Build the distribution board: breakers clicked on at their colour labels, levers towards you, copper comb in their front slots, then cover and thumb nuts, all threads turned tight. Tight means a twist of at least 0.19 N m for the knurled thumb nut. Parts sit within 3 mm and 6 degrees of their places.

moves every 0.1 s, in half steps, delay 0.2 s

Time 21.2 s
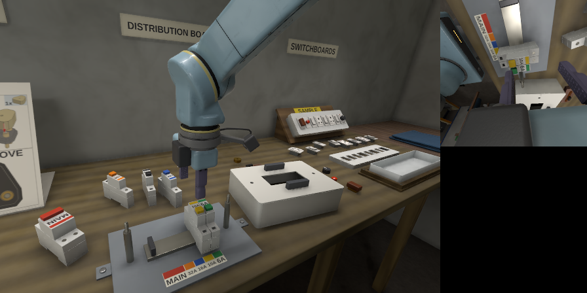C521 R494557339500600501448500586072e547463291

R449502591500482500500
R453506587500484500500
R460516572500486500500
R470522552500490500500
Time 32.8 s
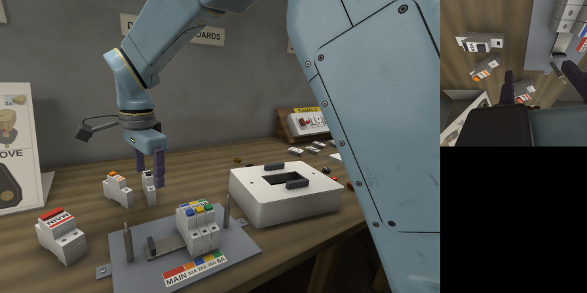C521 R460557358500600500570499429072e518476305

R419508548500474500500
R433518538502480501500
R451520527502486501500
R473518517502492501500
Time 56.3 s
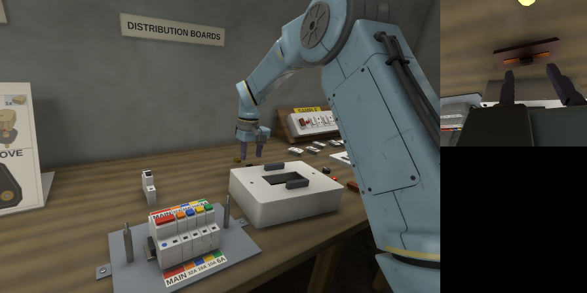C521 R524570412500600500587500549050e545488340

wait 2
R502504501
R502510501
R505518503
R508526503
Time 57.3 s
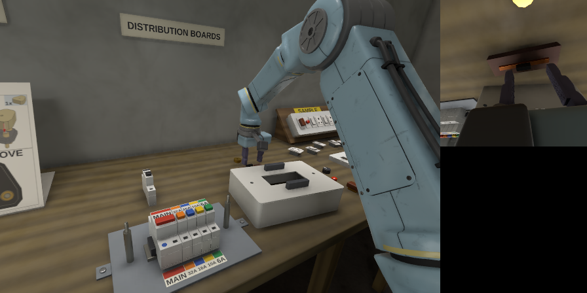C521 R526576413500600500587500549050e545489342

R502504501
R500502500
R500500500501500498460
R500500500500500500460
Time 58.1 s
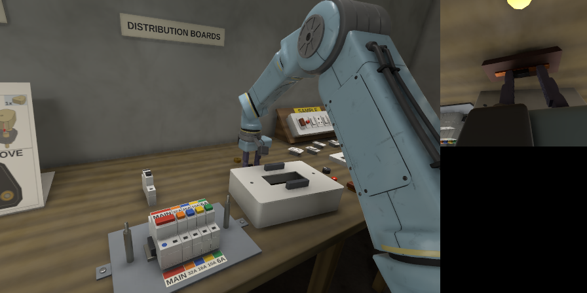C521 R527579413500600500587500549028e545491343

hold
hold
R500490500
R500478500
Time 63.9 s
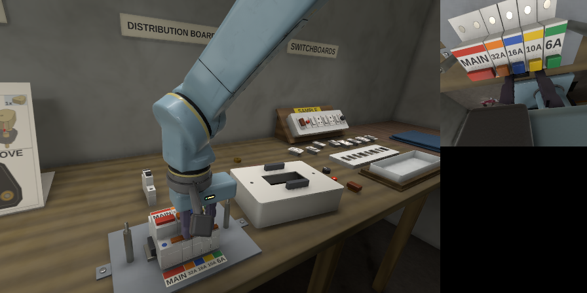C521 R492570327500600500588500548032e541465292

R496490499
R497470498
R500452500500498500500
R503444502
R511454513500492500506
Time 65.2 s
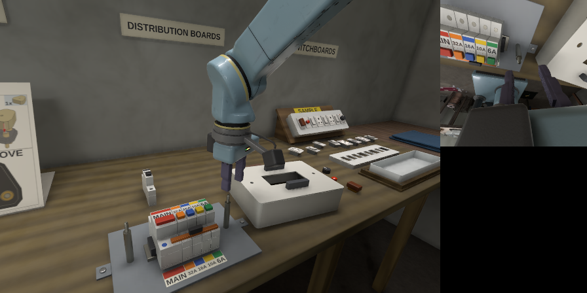C521 R510557347500600500553500585038e549463289

R579500589503438500500
R578500590500438500500
R577500592500440500500
R570500585500446500500
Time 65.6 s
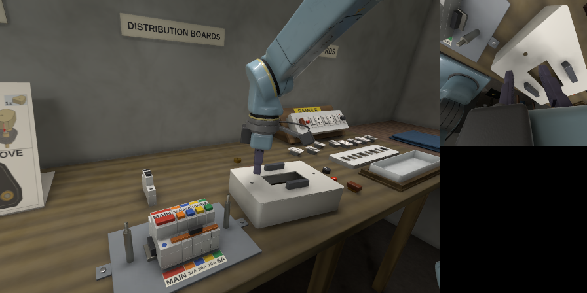C521 R528557366500600500509500600038e551465299

R560500570502452501500
R543502550502464501500
R525506530501480498500
R511506515501490498500
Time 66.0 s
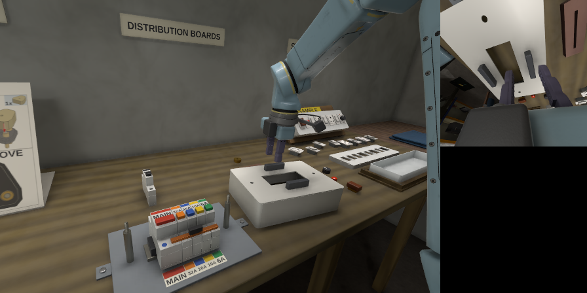C521 R542557383500600500471500596038e555469311

hold
hold
hold
hold
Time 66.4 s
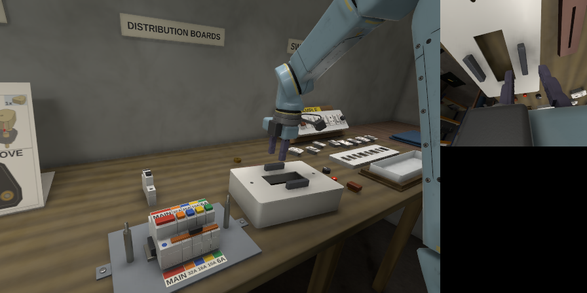C521 R544558386500600500465500594038e556470314

hold
R499504502
R499510504
R498520506
R496528509
R495532511
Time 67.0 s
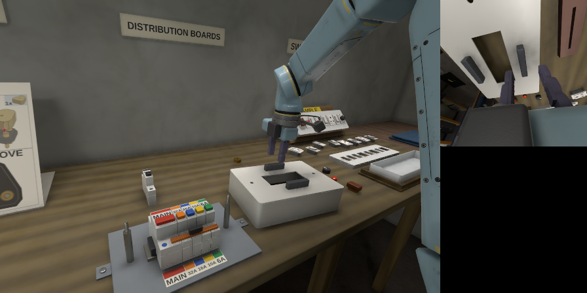C521 R544560386500600500465500594038e556470315

R496530509
R497522505
R498512503
R499506502
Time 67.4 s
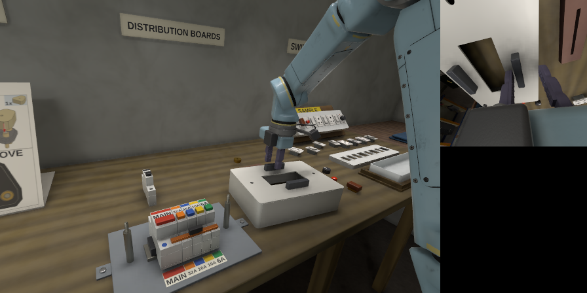C521 R543566388500600500465500594038e556472319

hold
hold
R500500500500500500462
hold
hold
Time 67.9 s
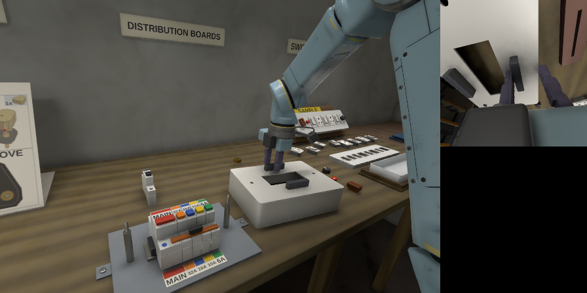C521 R543567389500600500465500594038e555473321

hold
hold
hold
hold
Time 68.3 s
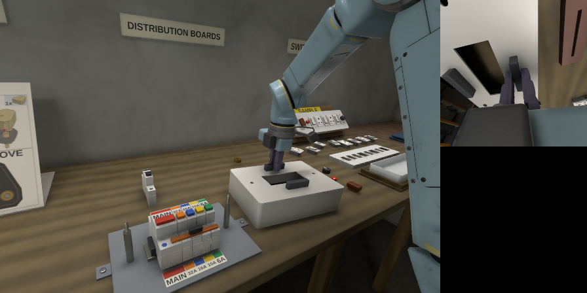C521 R543567389500600500465500594012e555473321

hold
R500490500
R500478500
R497452498
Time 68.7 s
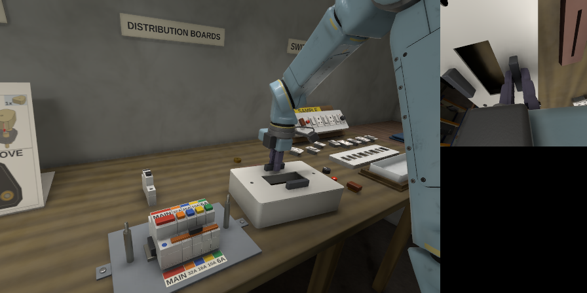C521 R543567389500600500465500594011e555473321

R492428494
R477406481498498499500
R461400469
R438408456500496500500
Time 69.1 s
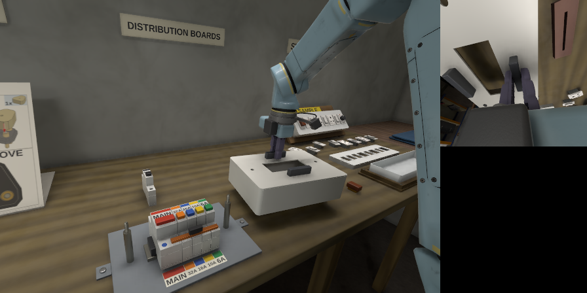C521 R542555388500600501465500594011e556471316

R426424445500494500500
R417450438499494502500
R413474435497494500500
R412490434498494499500
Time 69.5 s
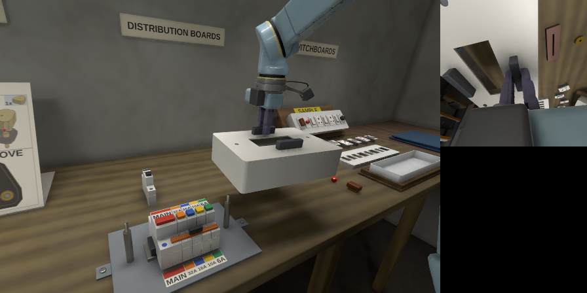C521 R528537378501600501461499592011e553466304

R412496434500492500500
R413498433500492500500
R412500434498494499500
R413506435497494500500
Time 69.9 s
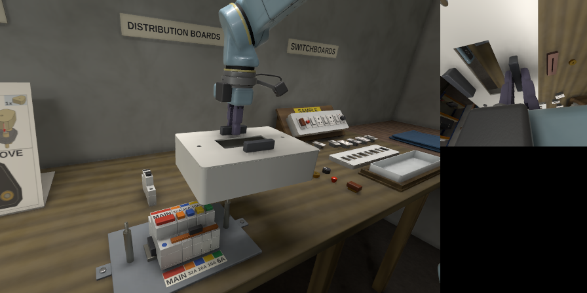C521 R509536364500600501457499590011e550464297

R418516439499494502500
R430532447500494500500
R443546456
R461560472498496499500
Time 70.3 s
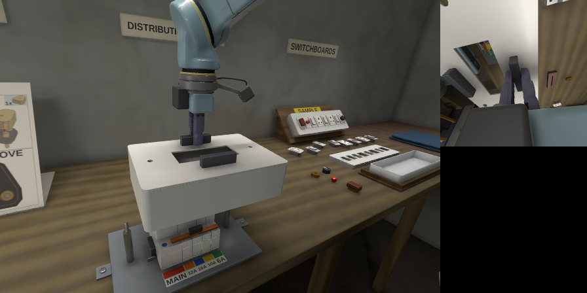C521 R490538350500600501453499588011e546464295

R480564483
R493560493
R498548499
R502530501
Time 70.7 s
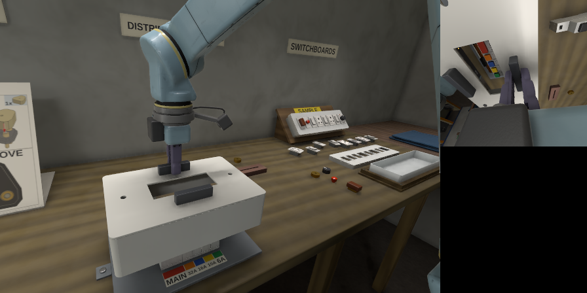C521 R483552345500600501451499587011e541466298

R502516501
hold
R500500500
hold
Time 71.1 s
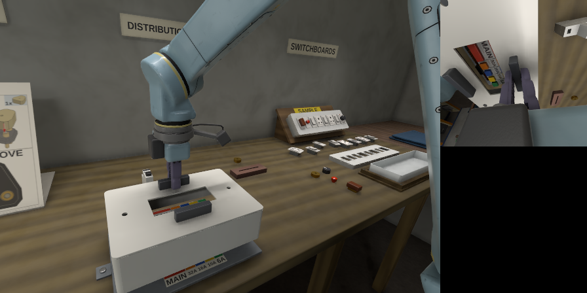C521 R483558345500600501451499587011e539467301

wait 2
R501504498497500500500
R501508498496500499500
R501510498
R500508500
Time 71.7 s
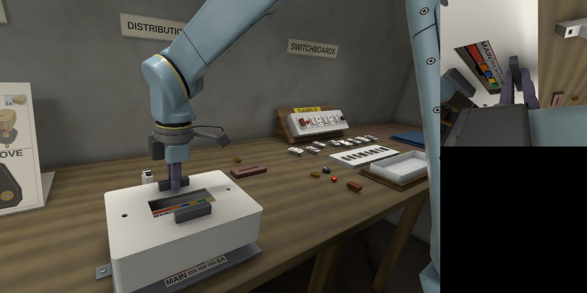C521 R483559345500600500451500587011e539467302

R501508498
R502510501
R500512500
R500514500
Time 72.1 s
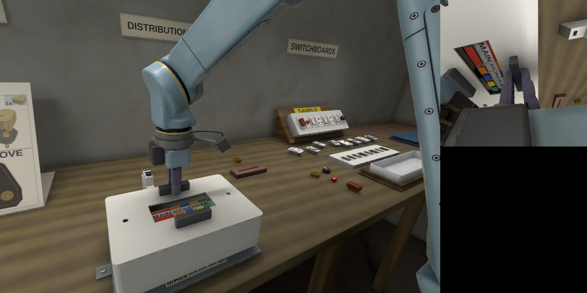C521 R483561345500600499451501587011e538468303

R501514498
R500512500
R500508500
R500506500
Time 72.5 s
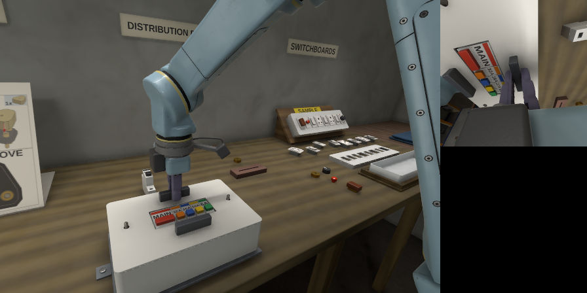C521 R483565345500600499451501587011e537469304

hold
hold
R500504500500500500510
R500504500500500500509
hold
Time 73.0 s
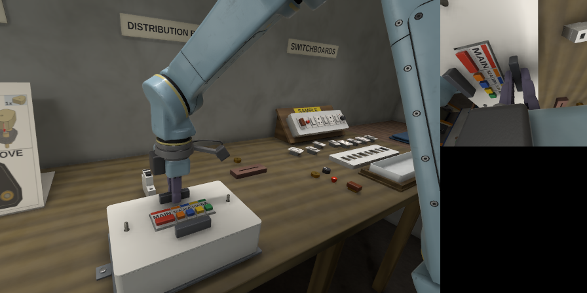C521 R483566345500600500451500587011e537469305

hold
R501500498
R502498497
R503486495
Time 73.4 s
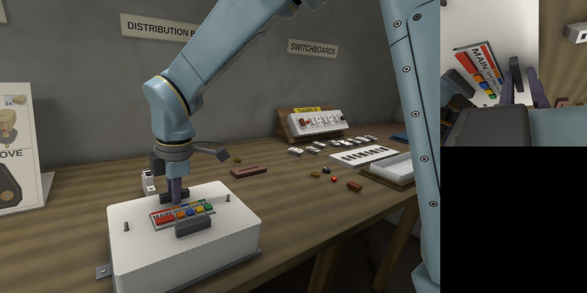C521 R483566345500600500451500587021e537469305

R502468497
R502452501
R503444502
R516454509500500500529
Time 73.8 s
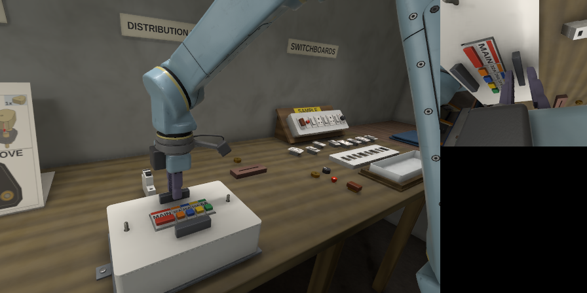C521 R483561344500600500451500587021e538468303

R534474522
R555490537
R575496549
R588500556
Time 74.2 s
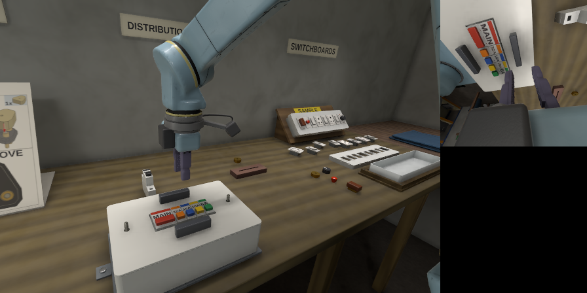C521 R489553348500600500451500587034e542466299

R596502562
R598500563
R599500564
R599500564
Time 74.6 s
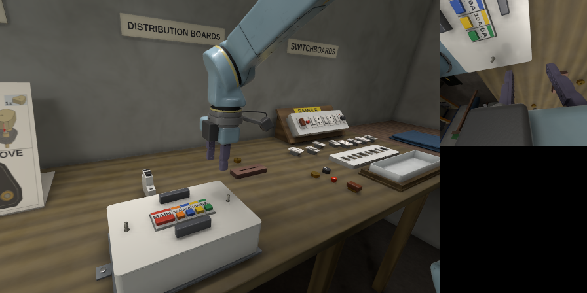C521 R508553360500600500451500587050e548465299

R601500565
R599500564
R598500563
R598500563
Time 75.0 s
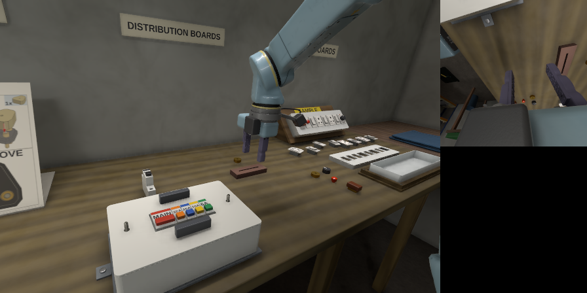C521 R530553373500600499451501587050e553466304

R601500565
R599504564
R598510563
R599522564
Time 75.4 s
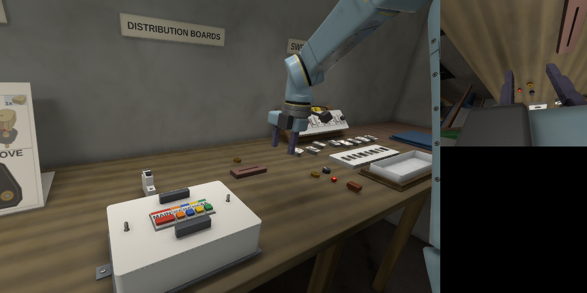C521 R552553387500600499451501587050e559469312

R599540564
R594556560
R585568556
R569568545503502500500
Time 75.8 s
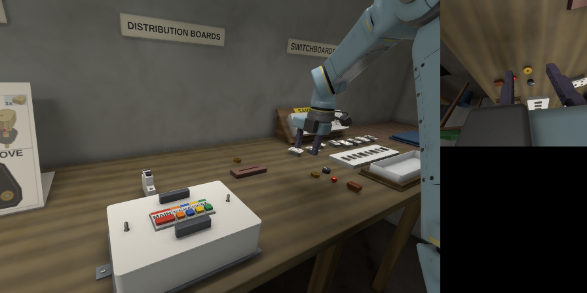C521 R574560400500600499451501587050e566475324

R548562529
R527546517
R511528508
R503514502
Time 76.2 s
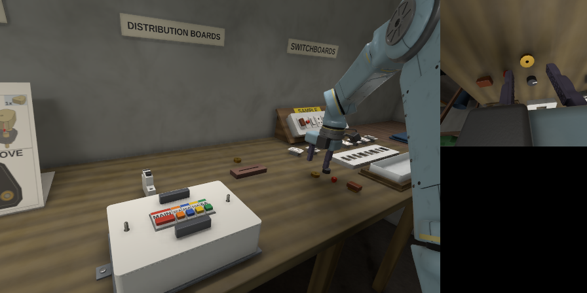C521 R587573409500600500452500588050e575485336

hold
hold
hold
hold
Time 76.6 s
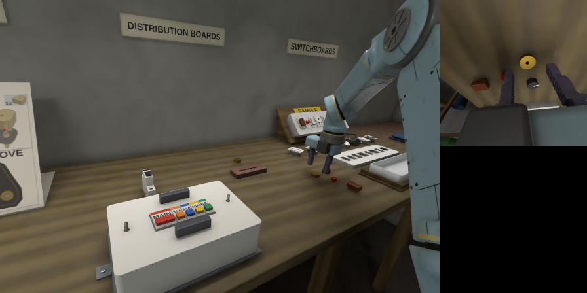C521 R588576409500600500452500588050e576487338

hold
R496506502
R497514505
R494524508500502500500
R493530510
R493526510500502500500
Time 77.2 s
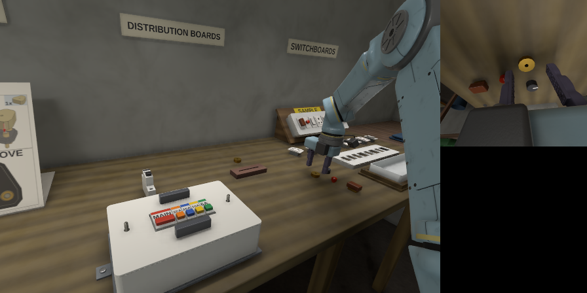C521 R588578410500600500452500588050e576487339

R495516506
R499508502
R500504500
hold
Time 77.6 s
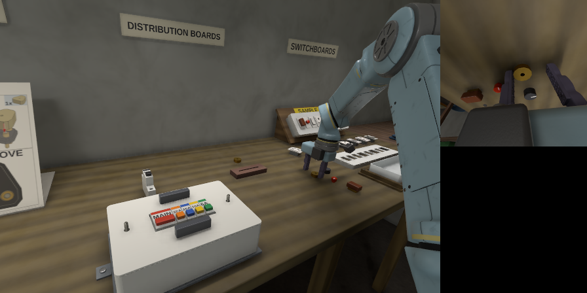C521 R586583412500600500453500588050e576490342

R500500500500500500460
R500500500500500500460
R500500500500500500460
R500500500500500500460
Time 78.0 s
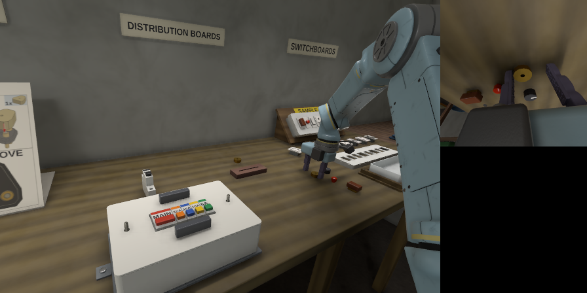C521 R586583412500600500453500588046e576490342

hold
hold
hold
hold
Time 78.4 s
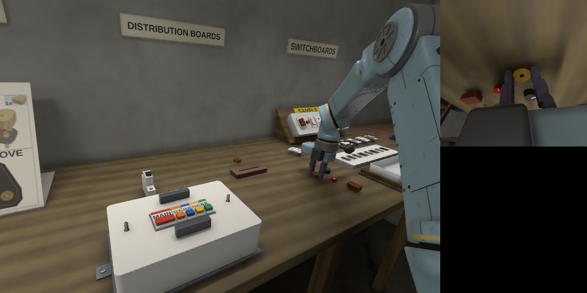C521 R586583412500600500453500588025e576490342

R500488500
R498474499
R495448497500498500500
R491426491500494500500
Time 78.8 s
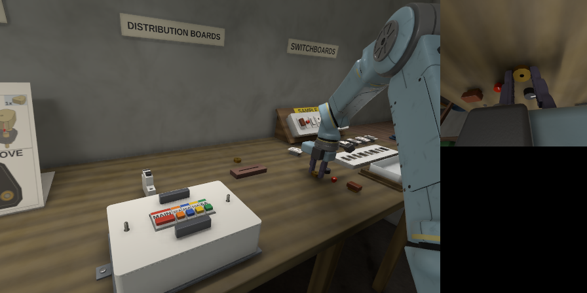C521 R586581412500600500453500588025e575490342

R476408478500484500500
R459408461500472500500
R439424444498460499500
R429448434498450499500
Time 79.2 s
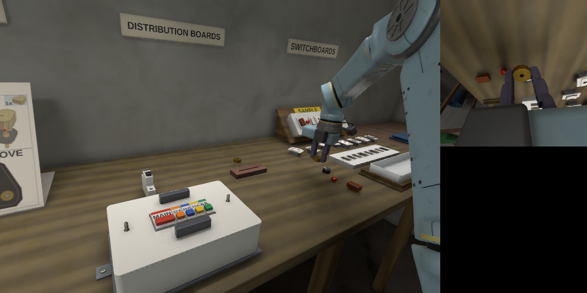C521 R583565408500600501446500584025e574484335

R420474430499446502500
R418492426499444502500
R415500427498444499500
R415500427500444500500
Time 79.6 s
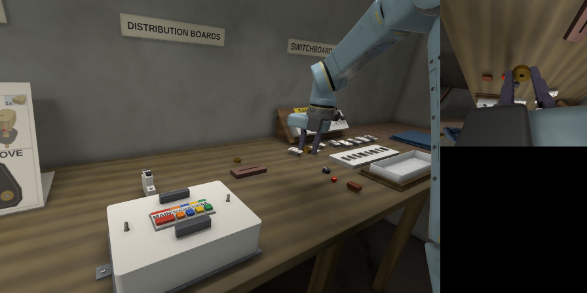C521 R567555394500600500419500559025e568473321

R427500438499452502500e489480457
R440500447499460502500e508488469
R445500453500464500500e521492478
R443500452500464500500e524496483
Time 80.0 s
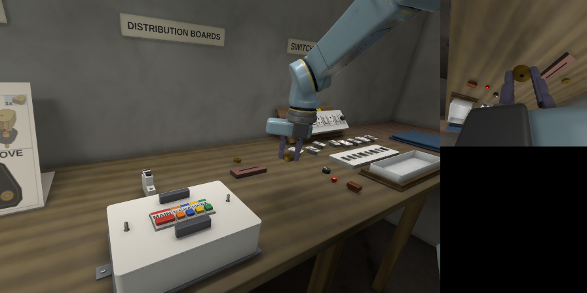C521 R550555380501600500403501523025e564468309

R442500454499464502500e524498488
R441500452499462502500e523500492
R434500445500458500500e524500498
R426500439500454500500e522504504
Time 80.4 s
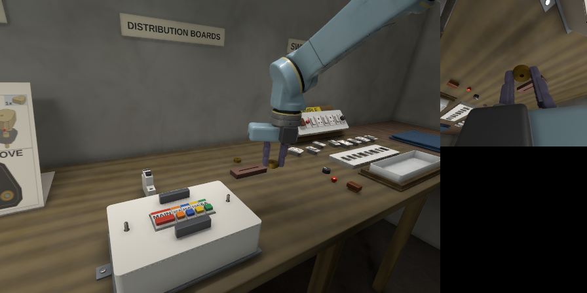C521 R537556370501600500400501496025e568467305

R422500437499452502500e519506511
R422500437499452502500e513508519
R434502445500458500500e510512527
R452504461500470500500e511514533
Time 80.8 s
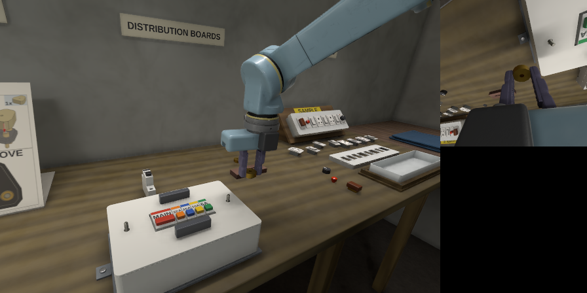C521 R521556357501600500408501462025e573467305

R472508477499482502500e511514533
R487512491e509514529
R495512497e508512523
R500506500500500500500e510510517
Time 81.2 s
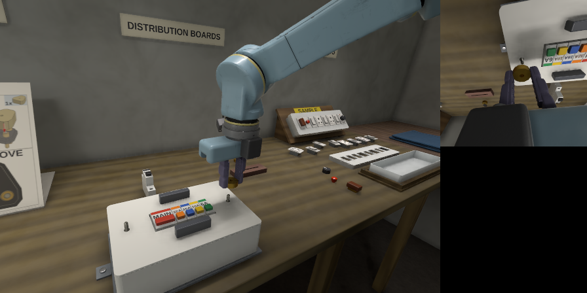C521 R512557350500600500417501444025e575470311

Re509510514
hold
Re507506510
hold
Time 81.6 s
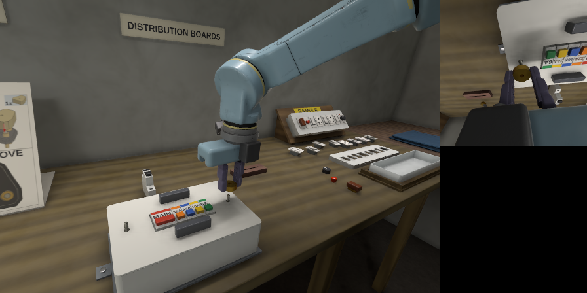C521 R512558349500600500417500444025e577472315

hold
hold
R498502499
R498506499e506510516
R498508499e511514523
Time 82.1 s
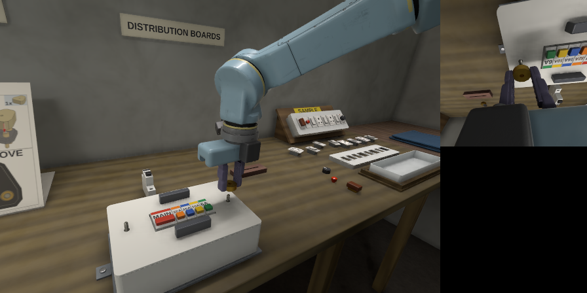C521 R512558349500600500417501444025e578473316

R499510502e509514521
R500512500
R500514500
R500516500
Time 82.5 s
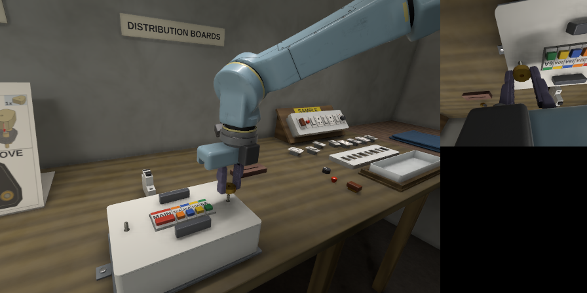C521 R512560349500600501417501444025e580475320

R500518500
R500514500
R500510500500504500500
R501506498500520500500
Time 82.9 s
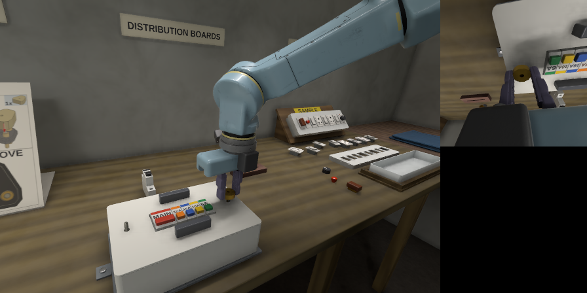C521 R512564349500600500417501444025e580476322

R501506496498542499500
R501506491498574499500
R501506488500600500500
R499506487500614500500
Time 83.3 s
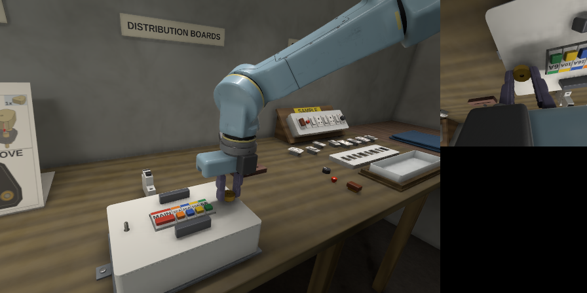C521 R512564349500600500409500458025e578475321

R498506486500616500500
R494506488501616498500
R491506489500618497500
R489506492498614499500
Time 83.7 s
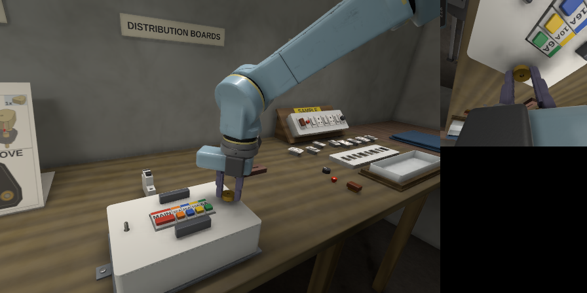C521 R512564347500600500407500536025e570469310

R489506495500610500500e471494482
R488506496500608500500e477496491
R487506498500606500500
R490506500500590500500
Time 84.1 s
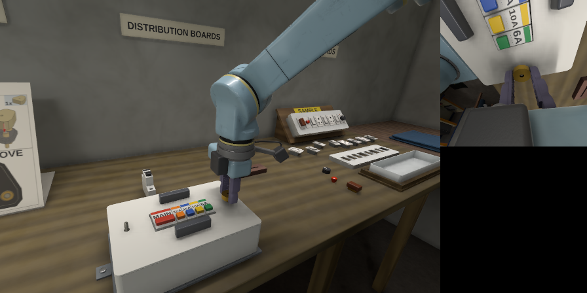C521 R510564345500600500464500593025e562466303

R492506501500568500500
R494506501500540500500
R497506500500518500500
hold
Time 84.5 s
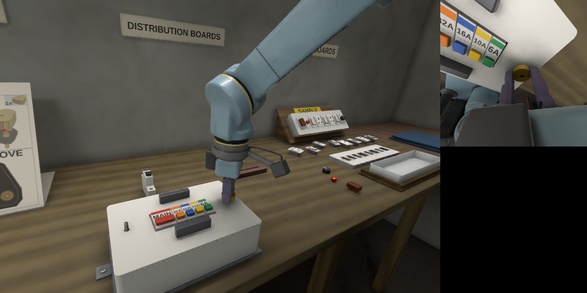C521 R508564345501600501529499596025e558465301

hold
R500506500499500502512
hold
hold
